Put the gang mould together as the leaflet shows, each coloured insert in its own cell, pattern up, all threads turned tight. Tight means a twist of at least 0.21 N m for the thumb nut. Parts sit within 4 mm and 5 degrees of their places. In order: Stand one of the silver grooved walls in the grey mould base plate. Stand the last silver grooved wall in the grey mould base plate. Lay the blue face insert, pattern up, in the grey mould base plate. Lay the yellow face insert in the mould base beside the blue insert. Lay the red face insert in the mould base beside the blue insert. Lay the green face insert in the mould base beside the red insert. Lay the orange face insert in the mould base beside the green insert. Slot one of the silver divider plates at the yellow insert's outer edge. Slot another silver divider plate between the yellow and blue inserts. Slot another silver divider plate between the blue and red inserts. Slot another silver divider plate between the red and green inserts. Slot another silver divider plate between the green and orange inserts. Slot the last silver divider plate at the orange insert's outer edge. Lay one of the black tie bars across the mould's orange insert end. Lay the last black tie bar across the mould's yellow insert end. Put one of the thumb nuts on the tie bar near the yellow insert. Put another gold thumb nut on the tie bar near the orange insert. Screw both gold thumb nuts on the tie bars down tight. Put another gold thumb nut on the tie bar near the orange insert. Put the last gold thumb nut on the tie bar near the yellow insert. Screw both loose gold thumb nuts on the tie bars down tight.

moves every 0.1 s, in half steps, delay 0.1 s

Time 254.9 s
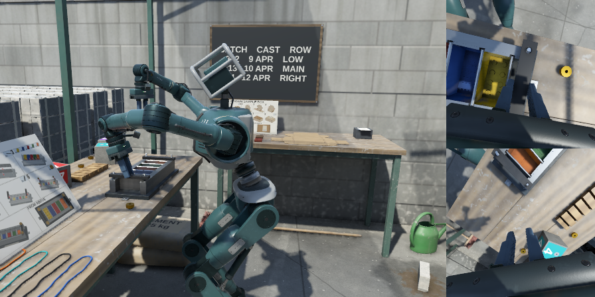C513 R396555673500600500432500427021e438529728 L406601566533594494483500401026e443538518

hold
L502500501
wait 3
L500500500
L500506500
L500510500
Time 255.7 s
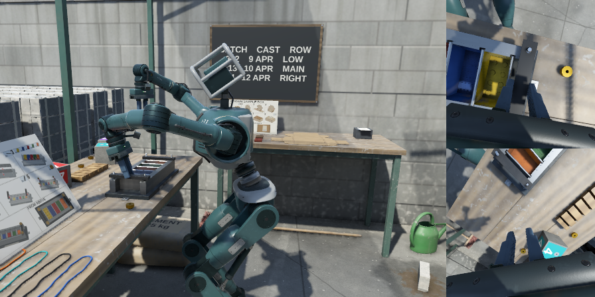C513 R396555673500600500432500427021e438529728 L406602566533594494483500401026e443539518

L500508500
L500508500
L500498500
hold
hold
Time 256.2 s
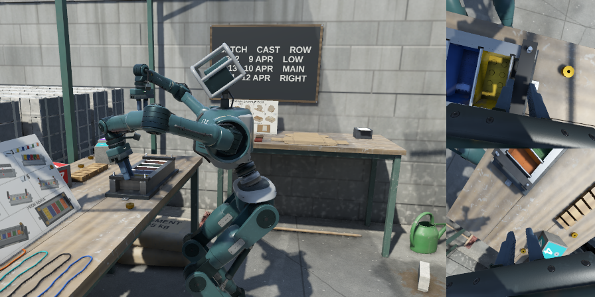C513 R396555673500600500432500427021e438529728 L406603566533594494483500401026e442539519

hold
hold
hold
L500498500500500500518
L502500501
hold
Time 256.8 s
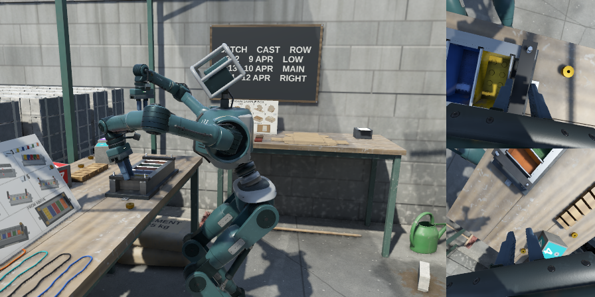C513 R396555673500600500432500427021e438529728 L406603566533594494483500401039e442539518

L500502500
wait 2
L500498500
L501480498
L501454496499500502500
L507446475501500508500
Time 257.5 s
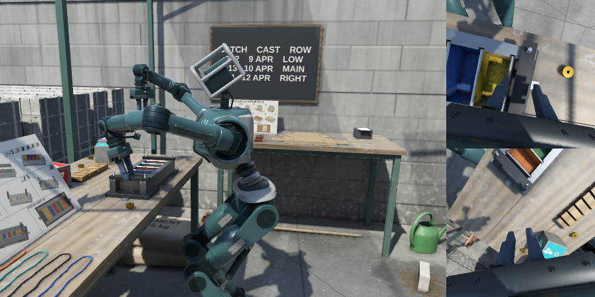C513 R395555673500600500432500427021e438529728 L406601566533594494483500401044e443539518

L514454445502502517500
L521478420504504524500
L526504411505504526500
L526524411505504526500
L525534413506504525500e596536432
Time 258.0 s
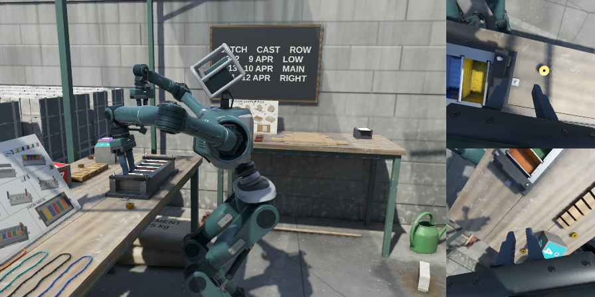C513 R396555673500600500432500427021e438529728 L411593551516599496481500402044e459537504

L520538429504504521500
L513538454502504514500
L506528476501502506500
L502512491
hold
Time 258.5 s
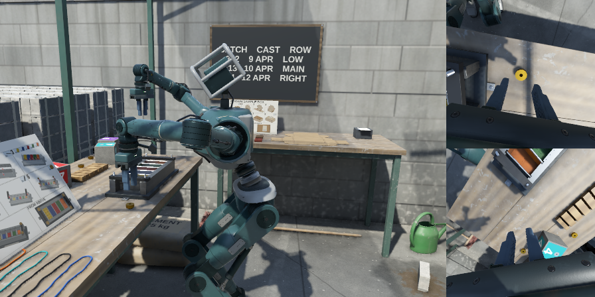C513 R396555673500600500432500427021e438529728 L415602535500600500478500402044e477546492

hold
L496524502
L493548502
L493558502
L497556500
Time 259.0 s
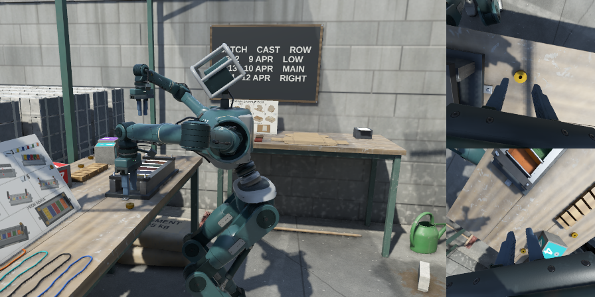C513 R396555673500600500432500427021e438529728 L414609535500600500478500402044e475549492

L500546500
L502532501
L502526501
L500522500
L500514500
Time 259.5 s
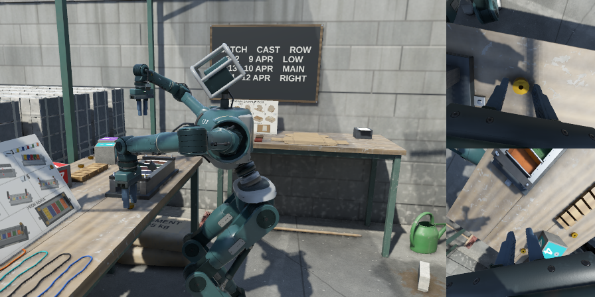C513 R396555673500600500432500427021e438529728 L414619535500600500478500402044e474551491

hold
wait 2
L500500500
L500504500
L500508500
L500508500
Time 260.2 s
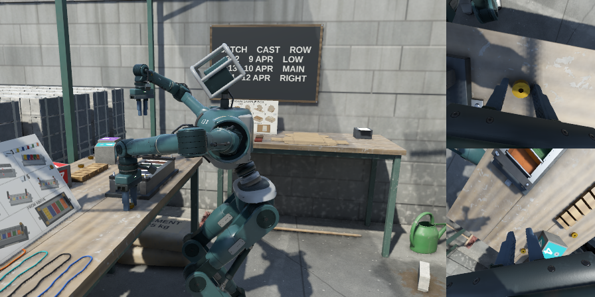C513 R396555673500600500432500427021e438529728 L414621535500600500478500402044e474552491

L500500500
hold
hold
hold
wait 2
L500500500500500500460
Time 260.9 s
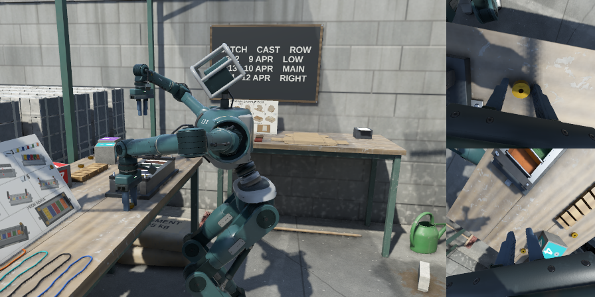C513 R396555673500600500432500427021e438529728 L414621535500600500478500402044e474552491

L500500500500500500460
L500498500502500501462
hold
L500500500500500500500
hold
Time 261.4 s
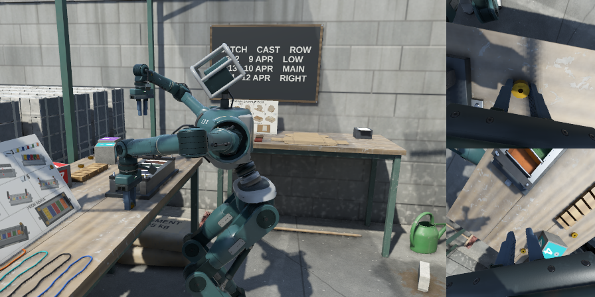C513 R396555673500600500432500427021e438529728 L414621535500600500478500402029e474552491

hold
hold
R494504498498508499500 L500486500
R482512497495522496500e501490493 L500464500
R466520494494538495500e497488490 L499440502
R455526490489554494500e489498489 L499420504
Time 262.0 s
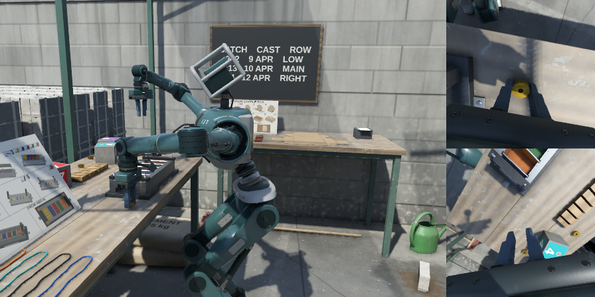C513 R393557672502600498424500435021e438528727 L414616535500600500478500402029e475550491

R446532488488564493500e483508489 L501412511
R443534489485566493500e482514491 L504414518
R443534489484566498500e486512495 L506428522
R441536487486568499500e488512496 L508448526
R439534488484568501500e487516497 L504470521
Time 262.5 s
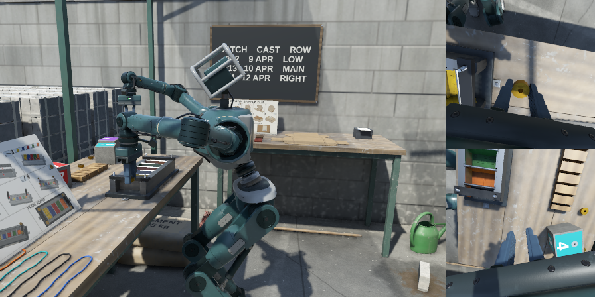C513 R379565670503599485401500484021e434530725 L415596538500600500478500402029e475544493

R437534489485568503500e489520501 L500488510
R437532489485568506500e492516501 L500498503
R437530489484568508500e493510499
R436532491485566509500
R435534493487566510500
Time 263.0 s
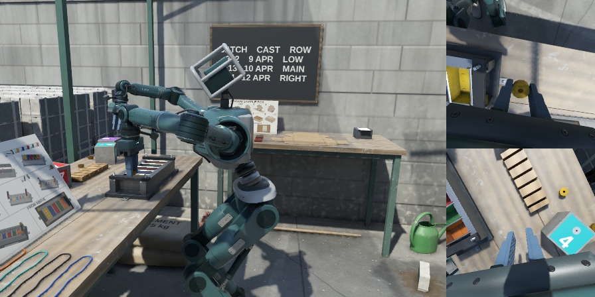C513 R362574667486595473412500547021e431534724 L416592541500600500478500402029e474542494

R436534494489568511500
R435532495492568514500
R435530495493568515500
R436532498493568515500e480488464
R437532499495568516500e477482452
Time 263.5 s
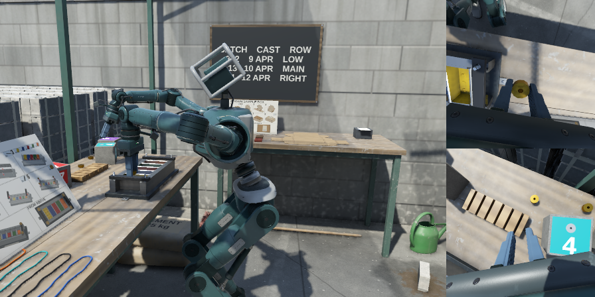C513 R343584665458589483463500593021e426534718 L415592541500600500478500402029e474542494

R439530501498568516500e469494445
R439530501499568517500e461508437
R439530503502568517500e457522428
R444532504505568516500e455528414
R448534502506566515500
